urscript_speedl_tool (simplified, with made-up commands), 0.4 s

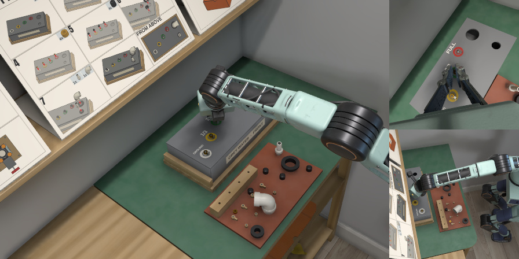R -28 950 981, -4 85 53, 99 -1 10, 10. Base. Camera 1871, -7 71 70, 100 10 0

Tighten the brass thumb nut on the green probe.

speedl(in_tool([0.000, 0.002, -0.001, 0.26, 0.00, -0.39]), a=5)
rq_move(209)
set_base([0.000, 0.000, 0.000])
